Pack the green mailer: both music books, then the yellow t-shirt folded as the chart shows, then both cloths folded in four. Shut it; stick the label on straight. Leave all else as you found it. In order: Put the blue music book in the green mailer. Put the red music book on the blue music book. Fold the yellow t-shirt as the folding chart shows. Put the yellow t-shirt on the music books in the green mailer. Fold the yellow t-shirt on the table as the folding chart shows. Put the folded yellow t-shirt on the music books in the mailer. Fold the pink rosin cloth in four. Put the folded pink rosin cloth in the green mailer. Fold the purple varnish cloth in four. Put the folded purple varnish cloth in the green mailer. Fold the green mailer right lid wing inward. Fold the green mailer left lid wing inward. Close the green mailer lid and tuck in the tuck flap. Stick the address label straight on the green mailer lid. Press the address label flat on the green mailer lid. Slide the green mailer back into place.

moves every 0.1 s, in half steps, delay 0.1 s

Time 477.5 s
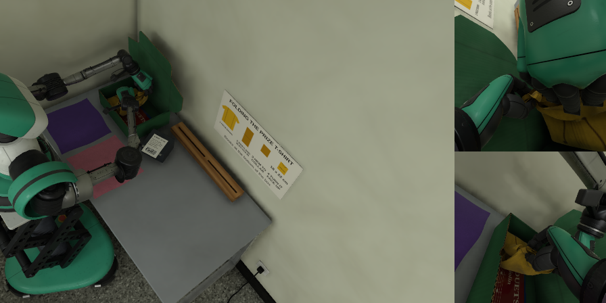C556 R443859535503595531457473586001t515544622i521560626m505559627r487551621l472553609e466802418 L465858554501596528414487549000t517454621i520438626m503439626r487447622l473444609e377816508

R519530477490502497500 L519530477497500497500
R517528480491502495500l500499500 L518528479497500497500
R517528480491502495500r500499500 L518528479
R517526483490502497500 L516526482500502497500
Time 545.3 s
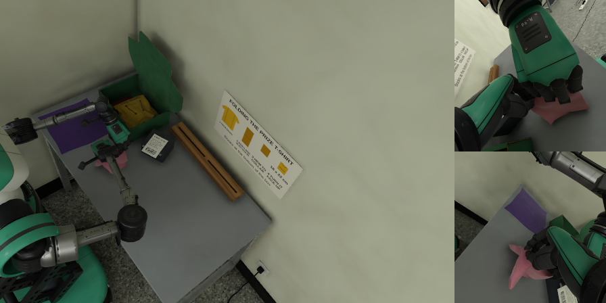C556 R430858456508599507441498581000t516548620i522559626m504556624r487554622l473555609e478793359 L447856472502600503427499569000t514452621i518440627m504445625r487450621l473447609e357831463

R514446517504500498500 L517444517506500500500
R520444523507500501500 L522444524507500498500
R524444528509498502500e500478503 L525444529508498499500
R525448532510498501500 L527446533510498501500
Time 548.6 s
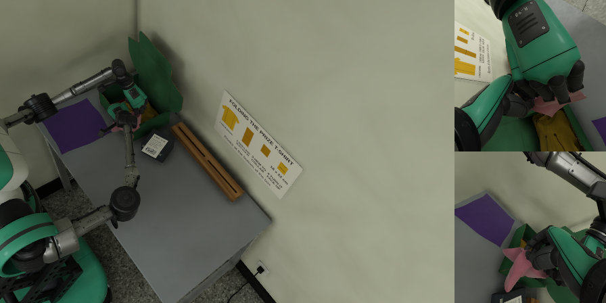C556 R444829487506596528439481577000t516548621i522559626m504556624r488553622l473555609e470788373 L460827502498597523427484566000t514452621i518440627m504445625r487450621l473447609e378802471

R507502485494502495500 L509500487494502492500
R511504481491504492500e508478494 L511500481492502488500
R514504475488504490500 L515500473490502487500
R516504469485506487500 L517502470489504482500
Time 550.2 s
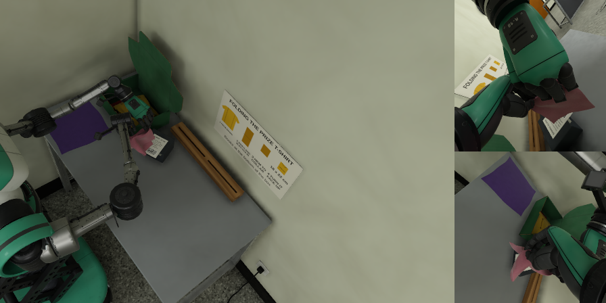C556 R457832467536593495449524582000t516548620i522559626m504556624r488553622l473555609e473776370 L473828483536593496435528570000t514452621i518440627m504445625r487450621l473447609e375818464

hold
hold
B502502500
B507507500
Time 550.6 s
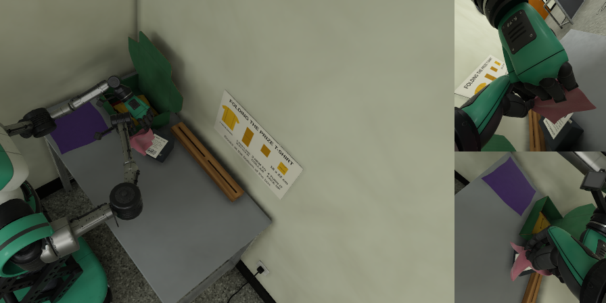C556 R457832468536593495449524582000t516548620i522559626m504556624r488553622l473555609e473776370 L473827483536593496435528570000t514452621i518440627m504445625r487450621l473447609e375818465

B514515500
B521523500
B528530499
B532534499
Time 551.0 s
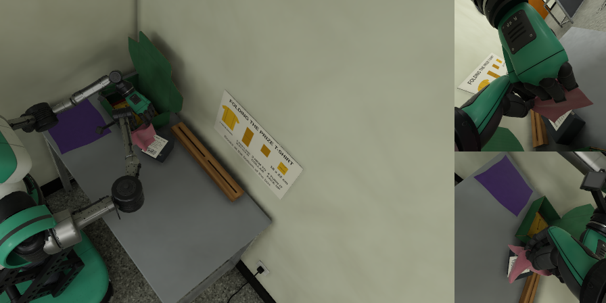C556 R457832479536593495449524582000t516548620i522559626m504556624r488553622l473555609e473776382 L473827494536593496435528570000t514452621i518440627m504445625r487450621l473447609e376818477

B534537500
B535538500
B534536499
B531533499
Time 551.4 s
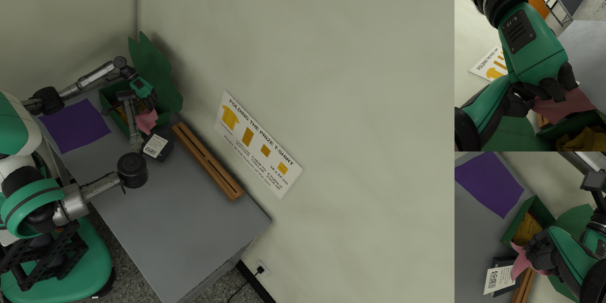C556 R458832500536593495449524582000t516548620i522559626m504556624r488553622l473555609e474775402 L474828516536593496435528570000t514452621i518440627m504445625r487450621l473447609e377818497

B526528500
B520521500
B512513500
hold
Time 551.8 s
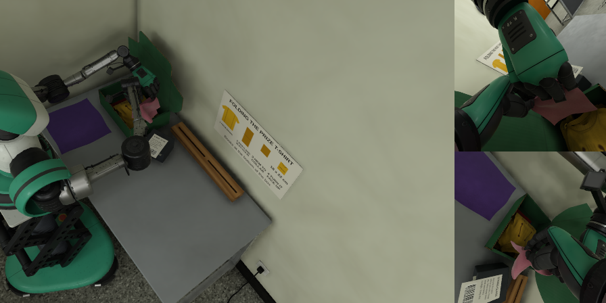C556 R459833514536593494449525582000t516548620i522559626m504556624r488553622l473555609e474776415 L475828529536593495435529570000t514452621i518440627m504445625r487450621l473447609e377818510

hold
hold
L500498497
hold
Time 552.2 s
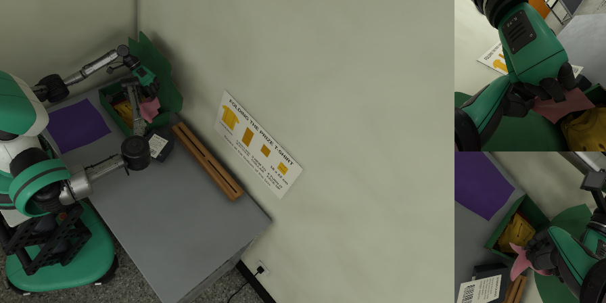C556 R458832512536593495449524582000t516548620i522559626m504556624r488553622l473555609e474775415 L475827528536593496435528571000t514452621i518440627m504445625r487450621l473447609e377818510

hold
hold
hold
R500498497
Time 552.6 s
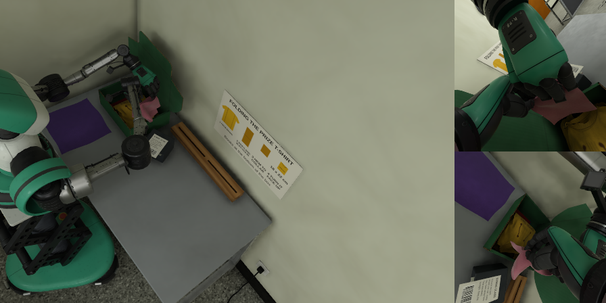C556 R458832513536593495449524582000t516548620i522559626m504556624r488553622l473555609e474776415 L475828528536593496435528570000t514452621i518440627m504445625r487450621l473447609e377818510

hold
hold
hold
hold
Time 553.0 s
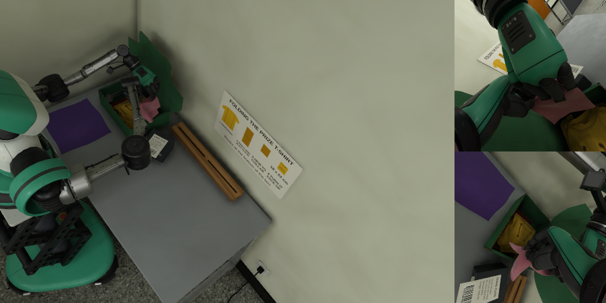C556 R459832513536593495449524582000t516548620i522559626m504556624r488553622l473555609e474775415 L475828528536593496435528570000t514452621i518440627m504445625r487450621l473447609e377818510

hold
hold
hold
hold
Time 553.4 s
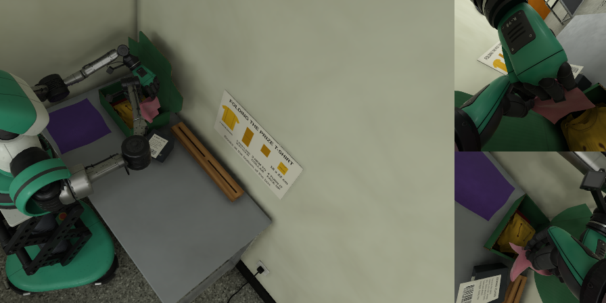C556 R458832513536593495449524582000t516548620i522559626m504556624r488553622l473555609e474775415 L475828528536593496435528570000t514452621i518440627m504445625r487450621l473447609e377818510

hold
hold
hold
hold
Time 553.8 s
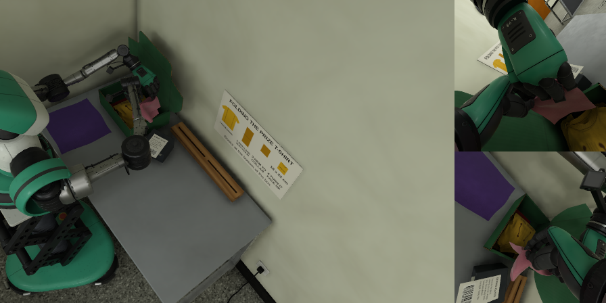C556 R458832513536593495449524582000t516548620i522559626m504556624r488553622l473555609e474775415 L475828528536593496435528570000t514452621i518440627m504445625r487450621l473447609e377818510

hold
hold
hold
R498504499 L498504499
R500510500 L498510499
